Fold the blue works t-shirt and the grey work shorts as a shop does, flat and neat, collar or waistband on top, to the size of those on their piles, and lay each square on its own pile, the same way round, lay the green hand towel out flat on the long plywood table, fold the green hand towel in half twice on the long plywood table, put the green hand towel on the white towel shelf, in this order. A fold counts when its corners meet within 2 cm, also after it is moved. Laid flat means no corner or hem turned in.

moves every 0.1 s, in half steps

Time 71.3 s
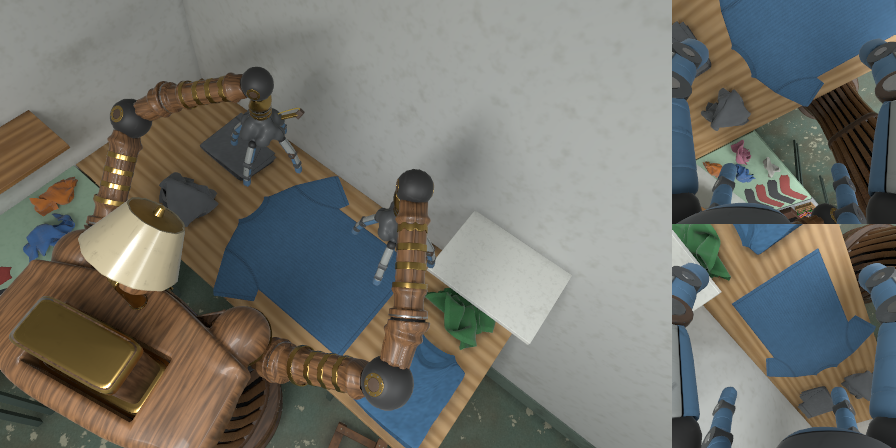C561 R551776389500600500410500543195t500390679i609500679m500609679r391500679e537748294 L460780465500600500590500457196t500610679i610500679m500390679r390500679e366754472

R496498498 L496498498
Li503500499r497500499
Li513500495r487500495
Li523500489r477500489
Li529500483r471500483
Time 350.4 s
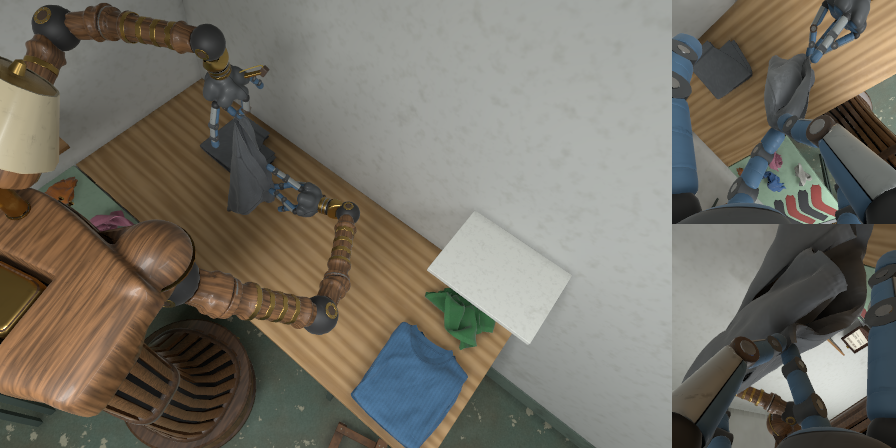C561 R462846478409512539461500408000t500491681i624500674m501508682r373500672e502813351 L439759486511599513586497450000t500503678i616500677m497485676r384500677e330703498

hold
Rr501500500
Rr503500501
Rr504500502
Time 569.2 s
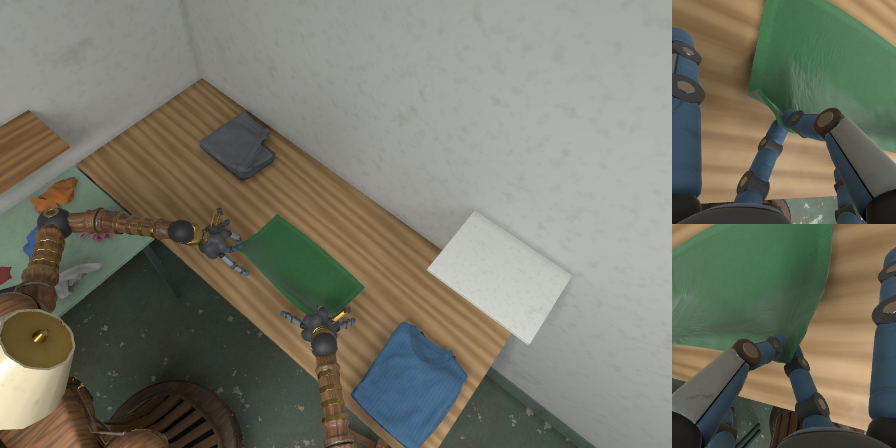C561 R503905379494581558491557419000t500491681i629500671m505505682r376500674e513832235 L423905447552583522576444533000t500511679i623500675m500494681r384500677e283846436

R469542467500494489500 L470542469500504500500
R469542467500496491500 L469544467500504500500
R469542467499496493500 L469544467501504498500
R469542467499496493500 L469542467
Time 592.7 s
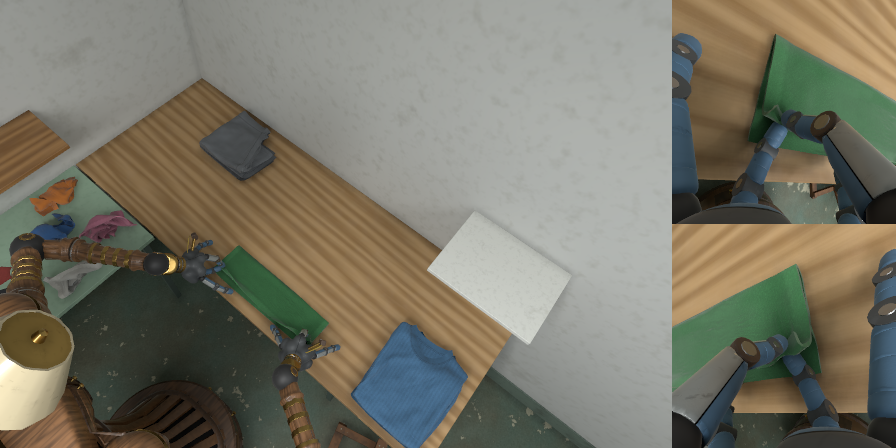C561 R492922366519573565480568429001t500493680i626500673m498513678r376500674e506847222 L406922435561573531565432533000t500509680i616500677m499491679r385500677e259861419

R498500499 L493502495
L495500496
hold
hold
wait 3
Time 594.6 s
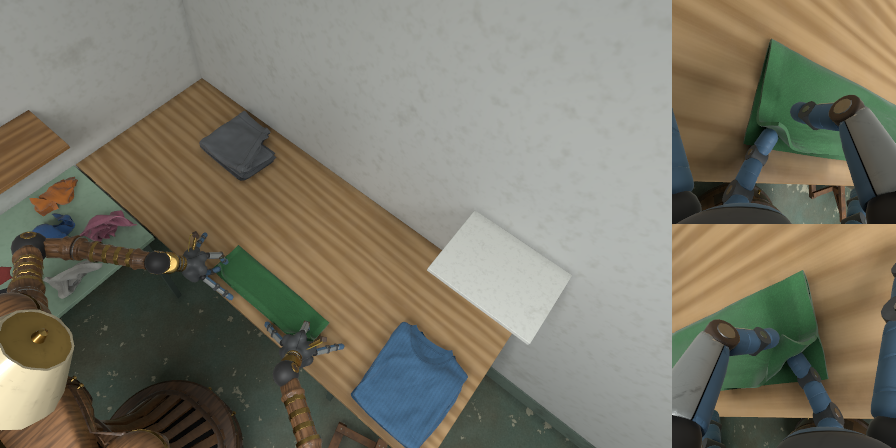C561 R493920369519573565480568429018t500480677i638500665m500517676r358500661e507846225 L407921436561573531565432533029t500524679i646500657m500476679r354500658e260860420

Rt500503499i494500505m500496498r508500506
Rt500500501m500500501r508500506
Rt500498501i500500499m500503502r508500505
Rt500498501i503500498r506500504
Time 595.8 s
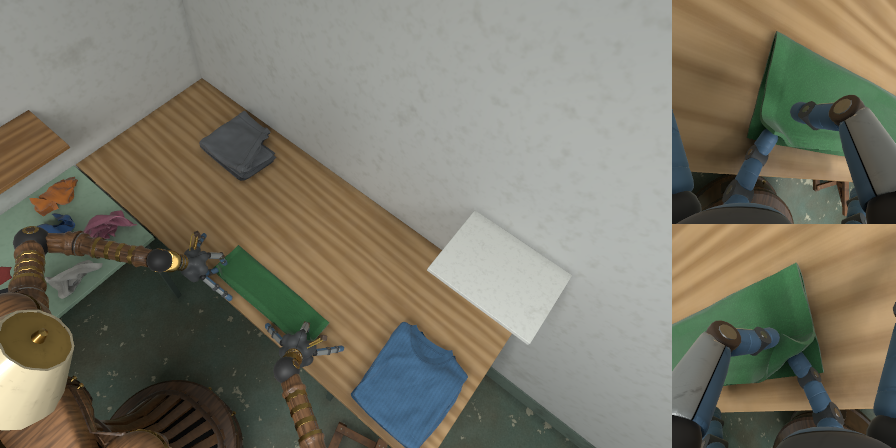C561 R492921367517579559478561424022t500479678i642500661m500520678r360500662e509841228 L405921435555579528571439536029t500524679i646500657m500476679r354500658e263856423

R493500477485500504500i501500499 L478502490494500515500
R490498474485500504500r498500498e514460517 L473500486493500512500
R491498472488500503500e511464509 L471498485493500510500
R491500470i501500499e502480495 L471498485
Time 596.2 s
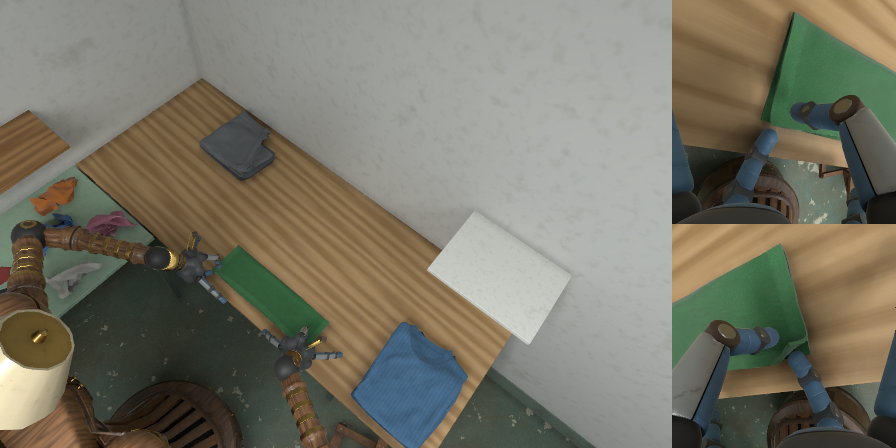C561 R490922361515584551477553419022t500478678i642500661m500520678r358500660e511834230 L400922432548584524575446538029t500524679i646500657m500476679r354500658e263851426

R492498468t500498501i504500496m500504501r496500497 L471498485
R489498469 L472498483
R489496471 L474496484
R492494474 L477494488
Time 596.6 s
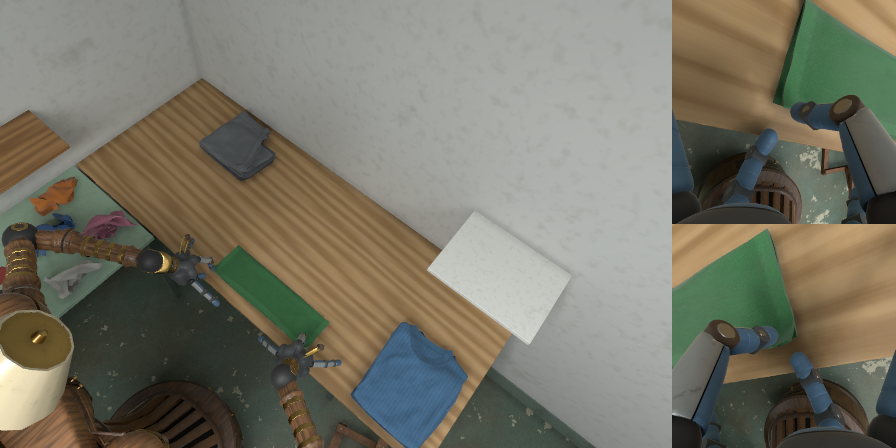C561 R488921354515585551477553419028t500477679i645500657m500524679r354500658e510833224 L394921429548584524575446538029t500524679i646500657m500476679r354500658e258850423

R493492477 L478492490499500502500e487486499
R494486480 L480486491e488480501
R495478482 L484480491
R495476487 L488476493
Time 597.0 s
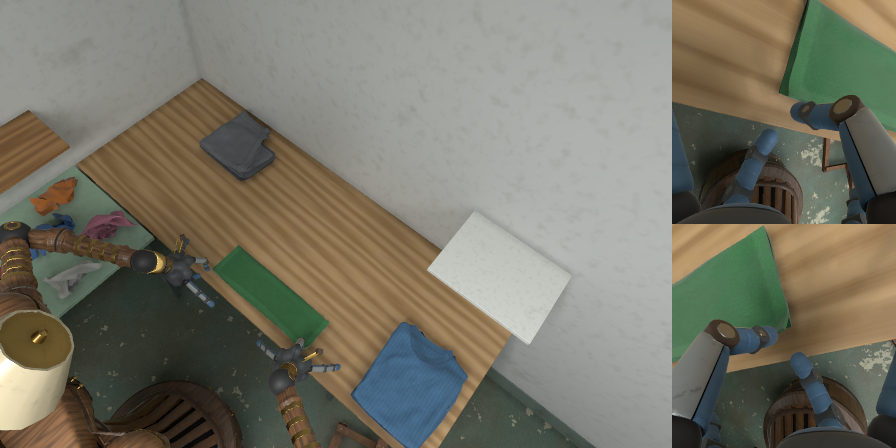C561 R487918350515585551477553419028t500477679i646500657m500524679r354500658e509830220 L390918427547585524576447538029t500524679i646500657m500476679r354500658e254847422

R495480491 L492478494
R498486495 L495486498
R500490496 L496490498
hold
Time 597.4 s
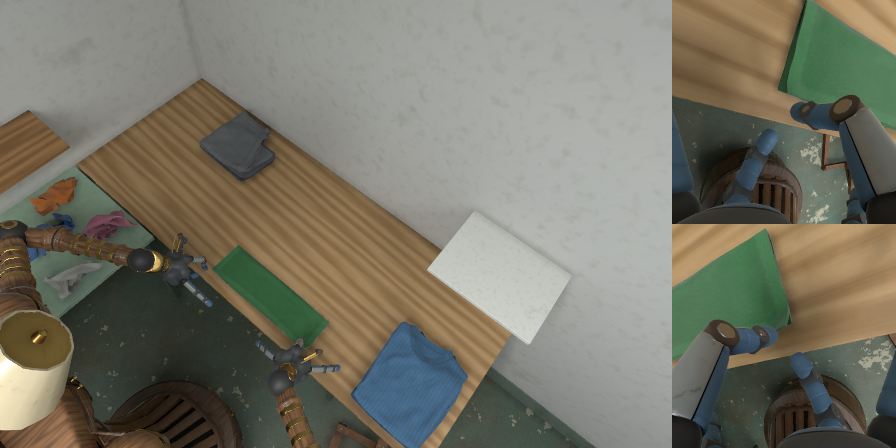C561 R487915349515585551477553419028t500477679i646500657m500524679r354500658e509828218 L389915426547585524576447538029t500524679i646500657m500476679r354500658e253845422

hold
hold
R498498499 L500498500
R499496502497500501500 L504496502
R500494504 L509494504499500502500
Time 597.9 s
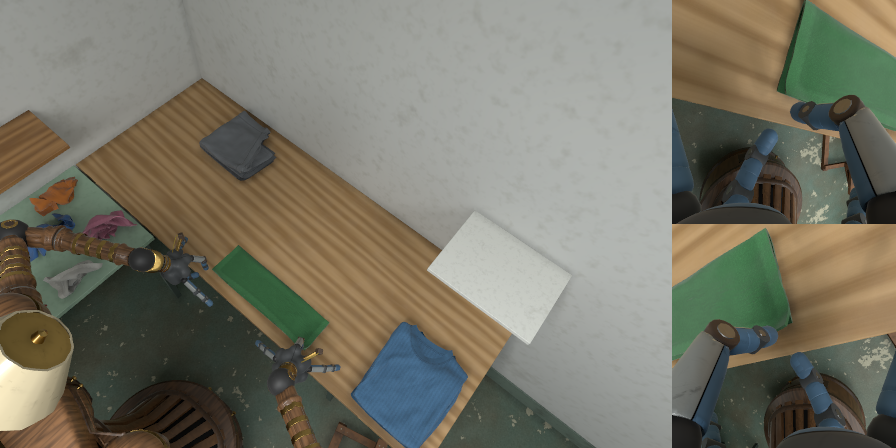C561 R487915350515585550477552418028t500477679i646500657m500524679r354500658e510827219 L390915427547585524576447538029t500524679i646500657m500476679r354500658e253844422

R503492508497500501500 L516494509498500504500
R505492509496500500500e512476527 L521492511498500505500
R506492511495500502500e512476532 L525492513498500505500
R504494515495500502500e512484533 L525494513498500505500
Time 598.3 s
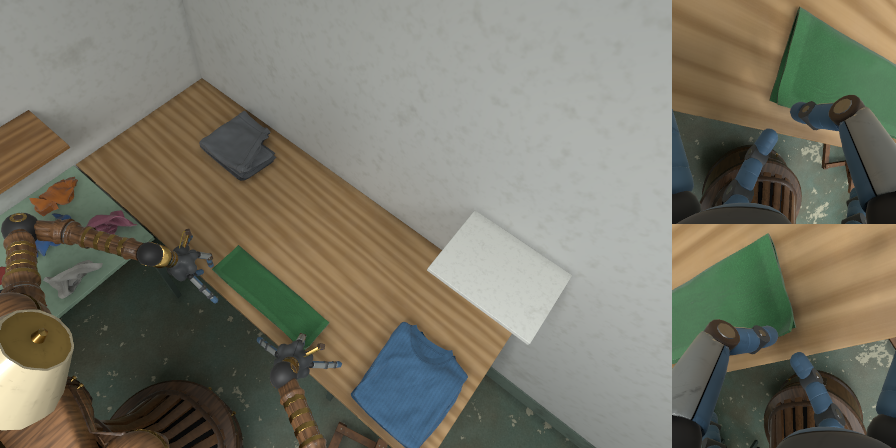C561 R489913352514587547476549416028t500477679i646500657m500524679r354500658e512823224 L395914430543587522578451540029t500524679i646500657m500476679r354500658e260842427

R504494515493500501500 L525494513498500505500
R505494518493500501500 L525494513498500505500
R507496518495500502500 L525496513498500505500
R505498518495500502500 L523496512498500505500
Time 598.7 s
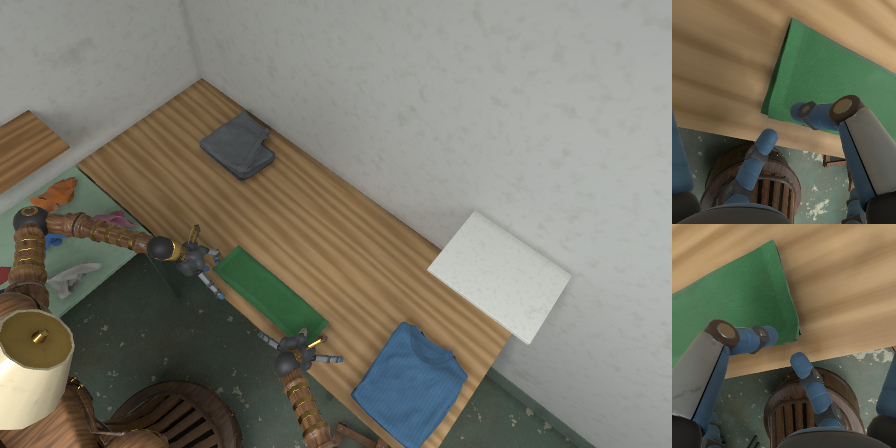C561 R490913356512590543475545414028t500477679i646500657m500524679r354500658e514820231 L400913433539590520580456541029t500524679i646500657m500476679r354500658e269839432

R505498518495500502500 L524498510498500504500
R506502522 L526504511499500502500
R507508525498500499500 L526508511
R505516519 L516514507
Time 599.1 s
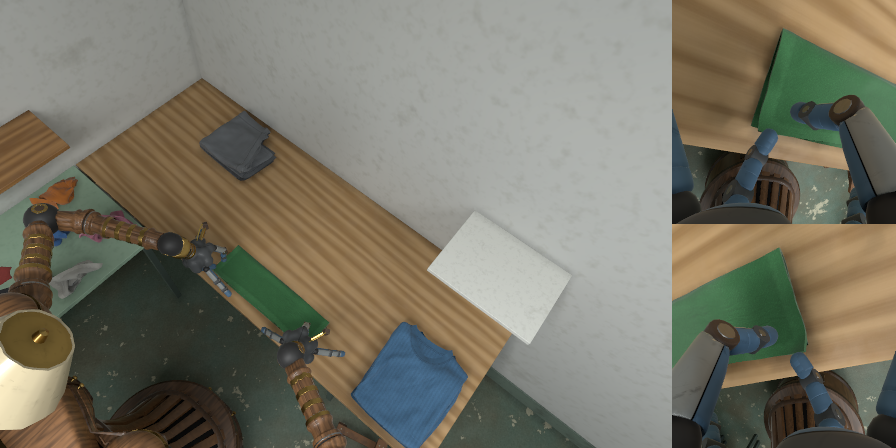C561 R492915361512591540475542413028t500477679i646500657m500524679r354500658e515819238 L406914436538591519581458541029t500524679i646500657m500476679r354500658e276839435

R502520510 L507520503
R499524502 L500526500
R499526497 L497526497
R497524497 L497522497
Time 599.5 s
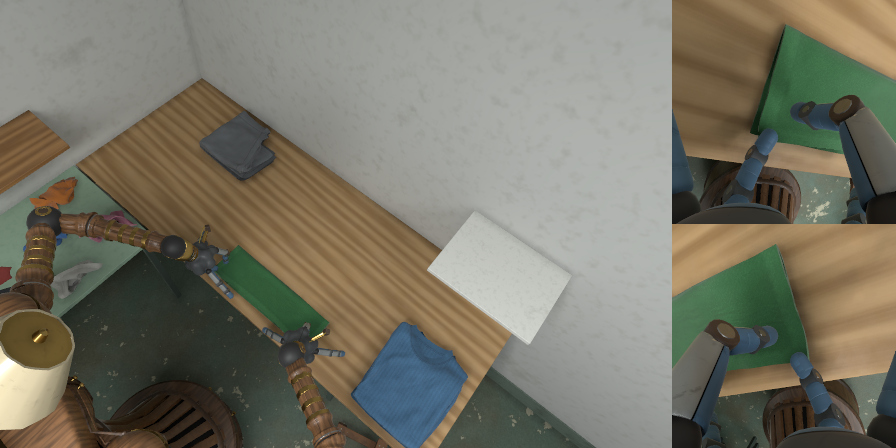C561 R492920362512591540475542413028t500477679i646500657m500524679r354500658e515823240 L406920436538591519581458541029t500524679i646500657m500476679r354500658e277842435

R497518497 L496518498
R498510495 L496512498
R498506495 L496506498
R499502497
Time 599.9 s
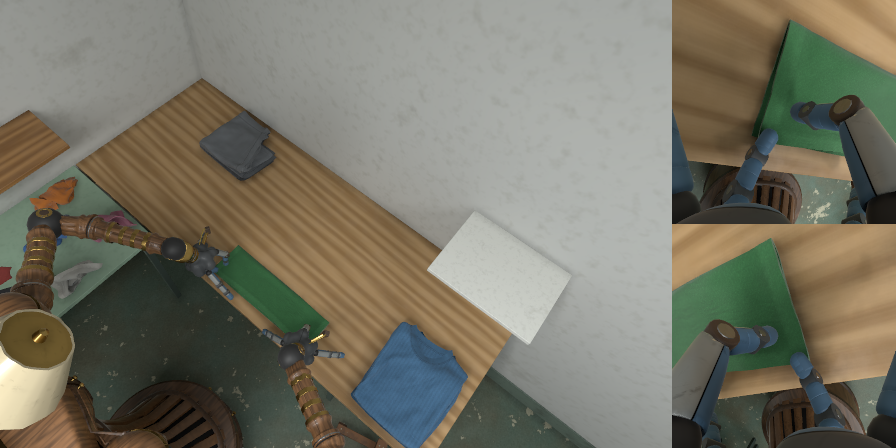C561 R491923361512591540475542413028t500477679i646500657m500524679r354500658e515826239 L406923436538590519581457541028t500524679i646500657m500476679r354500658e276844434

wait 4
Rm499500500
hold
hold
Lm500500501
hold
hold
hold
R498496499e501496507 L501496498
R498494499m501500500e503490503 L499494497
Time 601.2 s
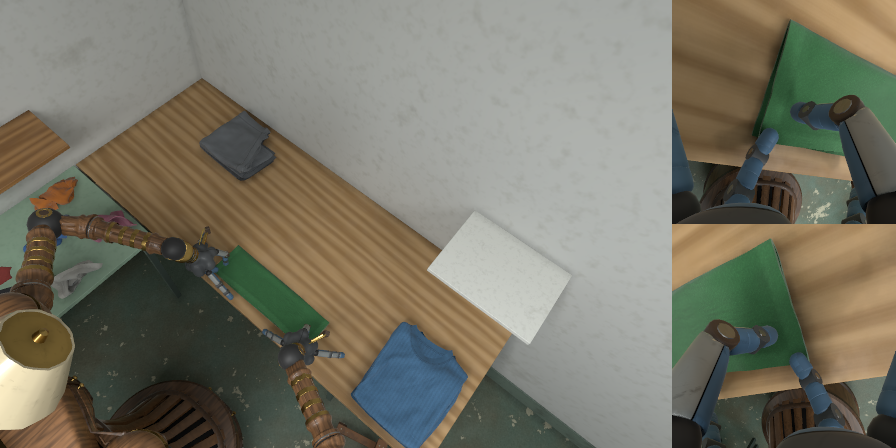C561 R492923362512591540475542413028t500476679i646500657m500524679r354500658e515826239 L406923436538591519581458541028t500524679i646500657m500477679r354500658e276844434

R496488498 L498488499
R497482497 L496482498m500500499
R498474495 L495474496
R496470494 L496470494
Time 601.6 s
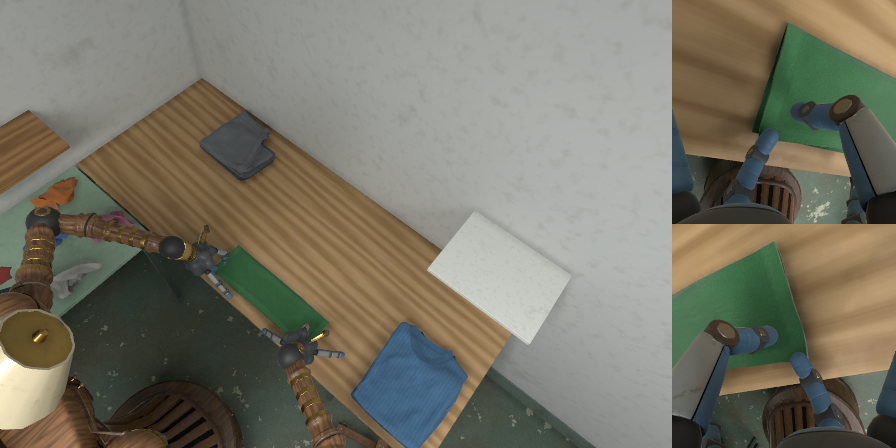C561 R491919361512591540475542413028t500476679i646500657m500524679r354500658e515823239 L406919436538590519581457541027t500524679i646500657m500477679r354500658e276842434

R493468495 L496468494
R493470495 L494470493e501476507
R493474495 L494474493
R495480496 L496480494
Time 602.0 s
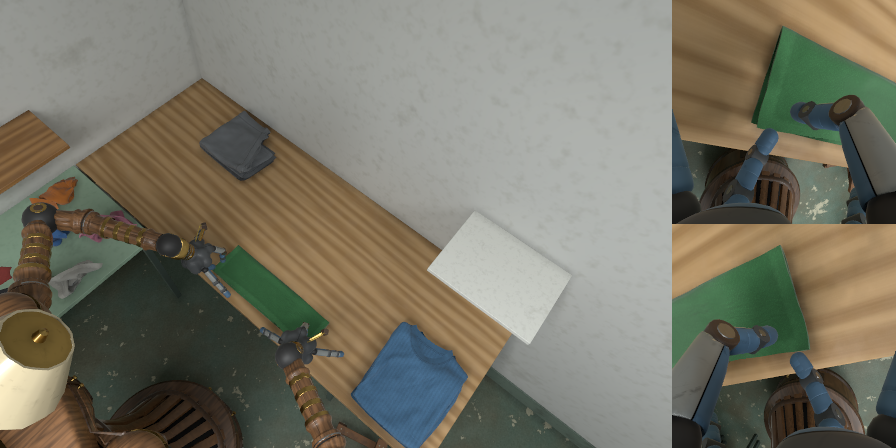C561 R490913360512591541475542413028t500476679i646500657m500524679r354500658e515818238 L405913434538590519581457541028t500524679i646500657m500477678r354500658e275838435

R497486497 L497488497
R497492497 L496492498
R499496497
hold
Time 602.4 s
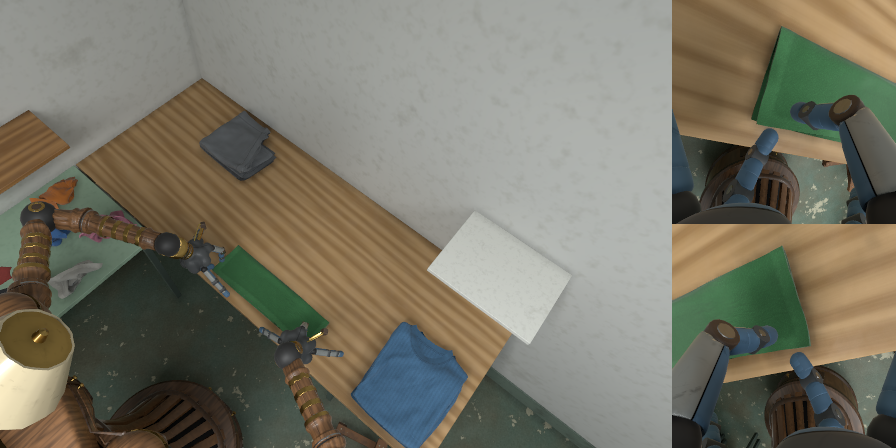C561 R490911360512591540475542413028t500476679i646500657m500524679r354500658e515817237 L404911434538590519581457541028t500524679i646500657m500477678r354500658e275836436

hold
hold
R495496502500498500500t500495500m500505500 L502494505
R490494507498496499500t500489500m500511500 L509488515499500502500
R485490515496492500500t500489500m500511500 L516480529498502504500
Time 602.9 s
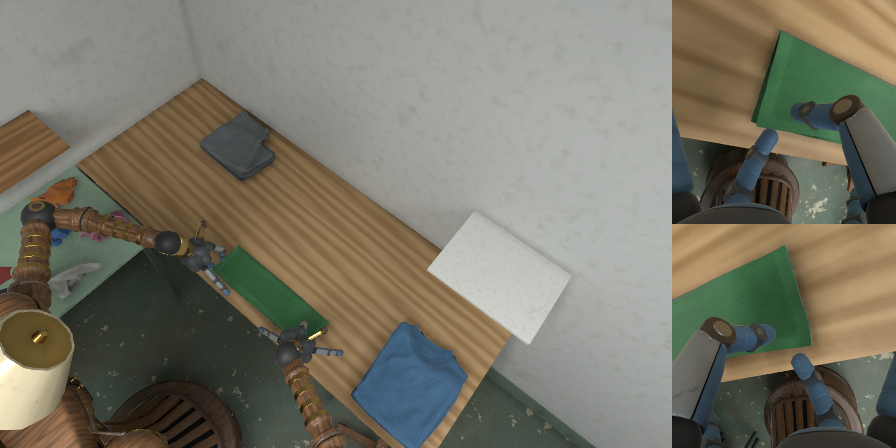C561 R489910360512591540476542412037t500471679i646500657m500528679r354500658e515817238 L405910436537591519581458541028t500524679i646500657m500477678r354500658e276835436

R479488523493488501500 L523474543498502504500
R470484533493484501500 L528466560498502505500
R463480540491482500500 L533456574498504505500
R459480543489480500500e503466582 L532454575498504505500e525478513
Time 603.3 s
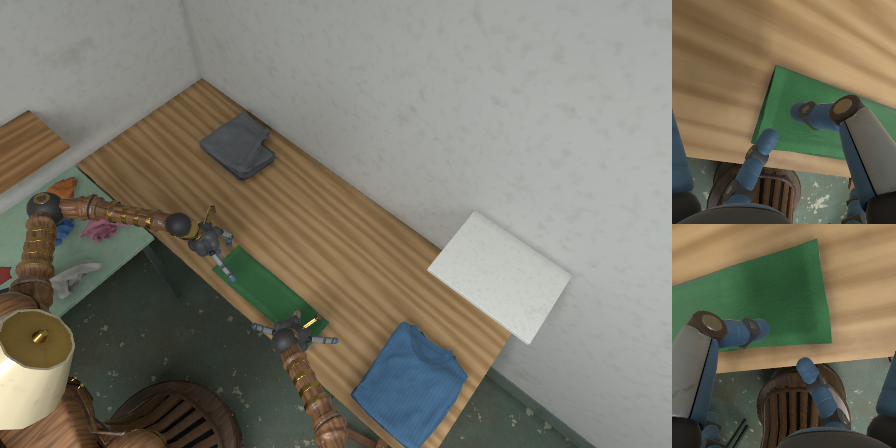C561 R483907367507593536487536408051t500464679i646500657m500535679r354500658e516812250 L411903449534593516584462540028t500524679i646500657m500477678r354500658e283828440

R458482547489478500500 L531456575499504508500e552464516
R458484547491480500500 L530458572499504508500
R458486547491480500500 L528458571499504506500
R458488547489478500500 L521462566498504505500
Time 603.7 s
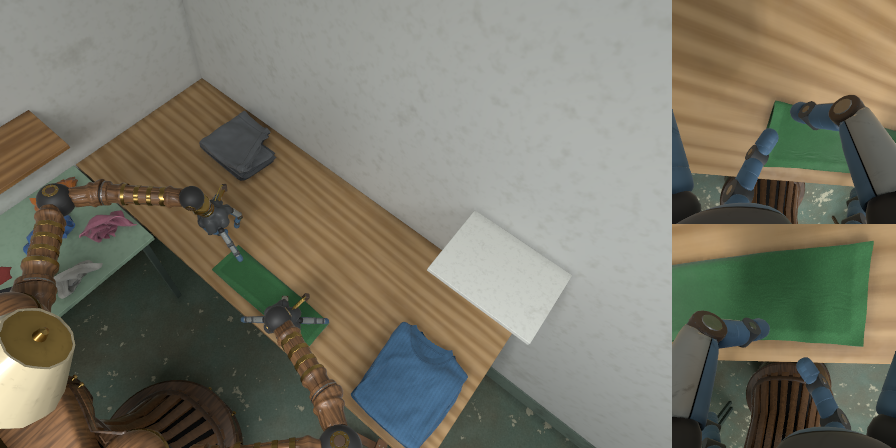C561 R473904378502596529502529404052t500464679i646500657m500535679r354500658e516806268 L418894466529595513587468538028t500524679i646500657m500477678r354500658e293820443

R457488549488480501500 L520460563499504506500
R454492550490480502500 L515464561499504506500
R453494552491480500500 L514466558499504506500
R453494552492480499500 L509470554499504506500
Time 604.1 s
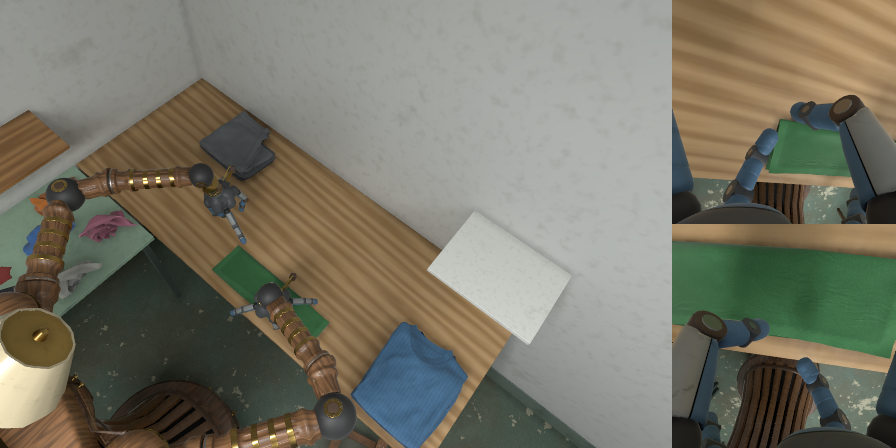C561 R463903389497598520517520404052t500464679i646500657m500535679r354500658e512804286 L421886480525596510590473535028t500524679i646500657m500477678r354500658e303814445

R453496553492478499500 L506472551499504506500
R453500553491478496500 L502472551500502504500
R452500555492478494500 L501472548500502504500
R450502554493478495500 L499474548498504504500
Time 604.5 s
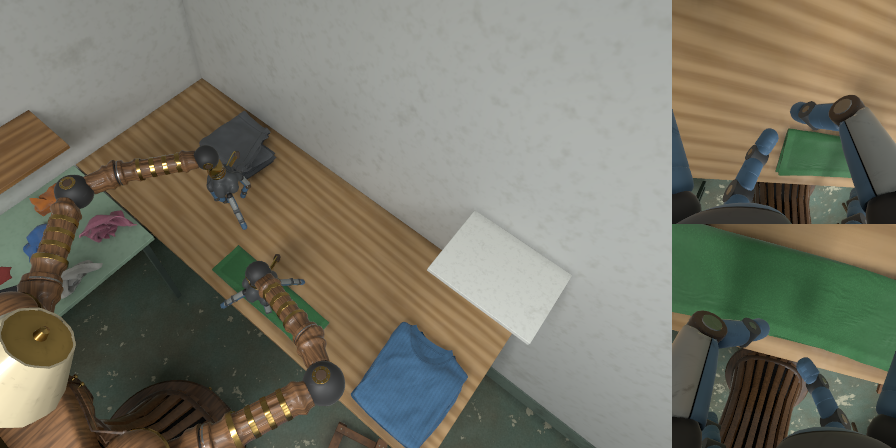C561 R452903401497599512534513407052t500464679i646500657m500535679r354500658e504804305 L422881492521597507592478533028t500524679i646500657m500477678r354500658e310811445

R449504556493478495500 L499474548501504503500
R449506556492478494500 L499474548501504503500
R448506558493478495500 L498474545500504504500
R447508560493476495500 L494476543500504504500
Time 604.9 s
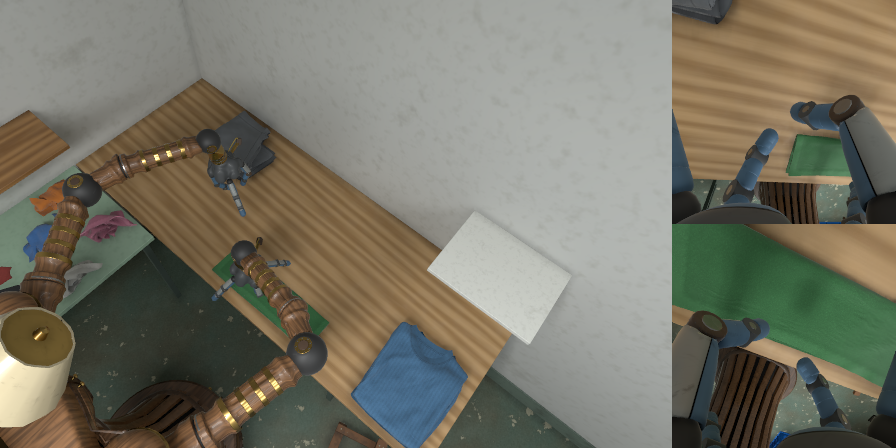C561 R440905414499600506550505414052t500464679i646500657m500535679r354500658e493806324 L421876503519598505593481530028t500524679i646500657m500477678r354500658e318808445

R447510562493476495500 L492478542501504503500
R444514563493478495500 L488480543501504503500
R442514562493478495500 L487482540500504504500
R441514564493478495500 L486482537500504504500
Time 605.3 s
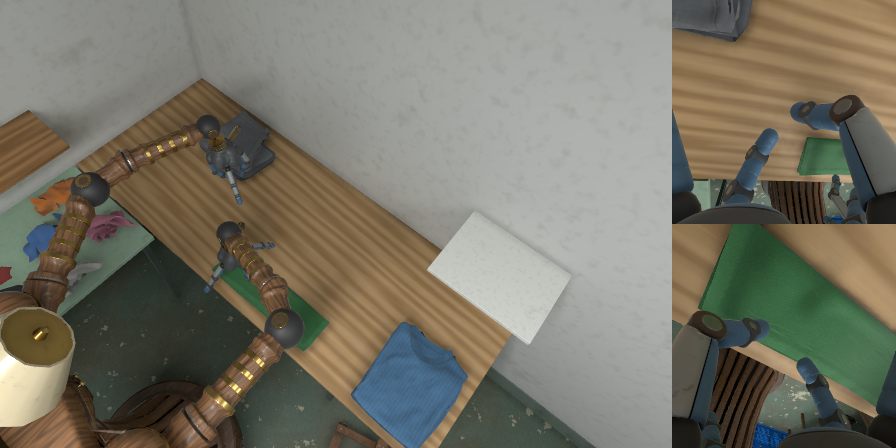C561 R428908429502600499565498424052t500464679i646500657m500535679r354500658e476810341 L418872513516599504595483527028t500524679i646500657m500477678r354500658e325806444

R444516563494478493500 L485484535500504504500
R453516553496482494500 L483486530
R463512540497486497500 L485490520503502503500
R476508524499490497500 L489492510
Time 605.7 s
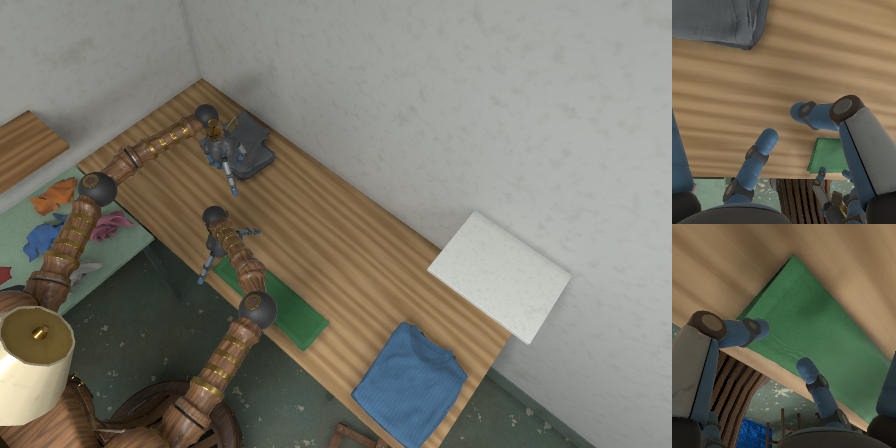C561 R417912441506600494575491435052t500464679i646500657m500535679r354500658e458815354 L415869521514599503596485524028t500524679i646500657m500477678r354500658e331804443

R487504514501494498500 L495494502
R496500505
R498498499
hold
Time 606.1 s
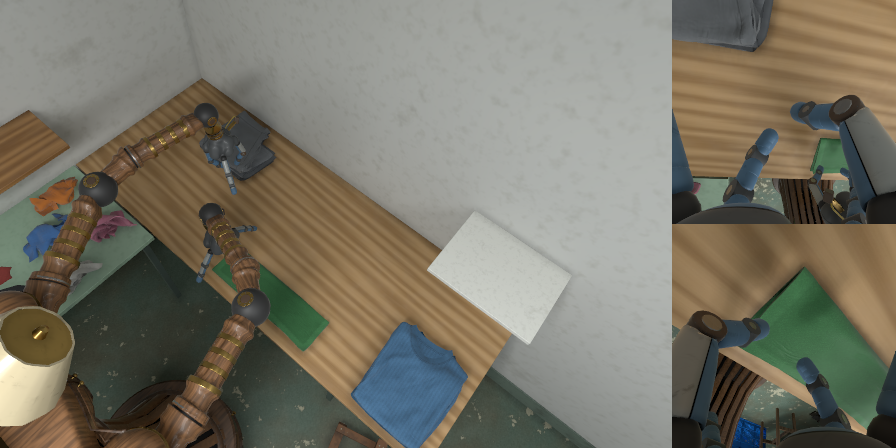C561 R415912443507600494577491437052t500464679i646500657m500535679r354500658e454816355 L414869522514599504596486524028t500524679i646500657m500477678r354500658e331804443

hold
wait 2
R502496496 L501496494
hold
hold
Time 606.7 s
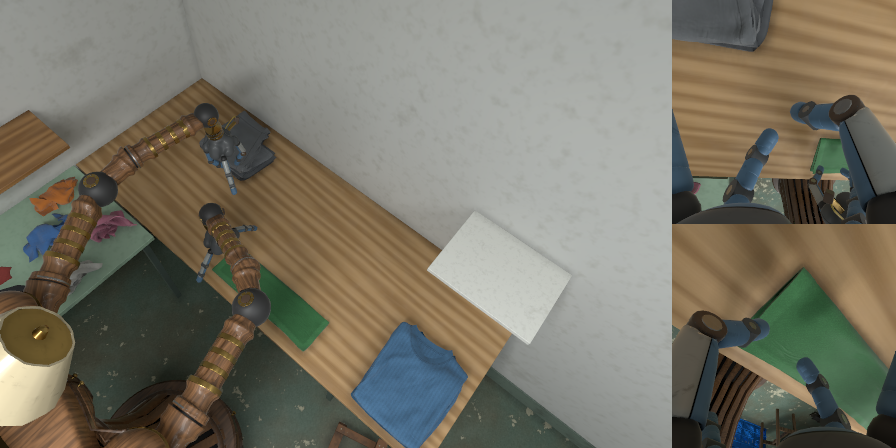C561 R415912443507600494577491437052t500464679i646500657m500535679r354500658e454816355 L414869521514599504596486524028t500524679i646500657m500477678r354500658e331804443

hold
R499500497
R498504499
R497508501
R497514501
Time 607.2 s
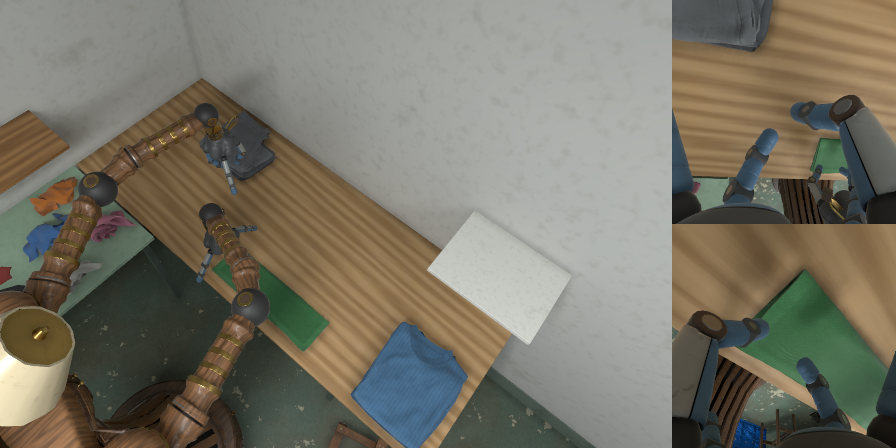C561 R415913444507600494577491437052t500464679i646500657m500535679r354500658e454816356 L414869521514599504596486524028t500524679i646500657m500477678r354500658e331804443

R495520502502500501500
R495524502
R495524502502500501500
R497524501
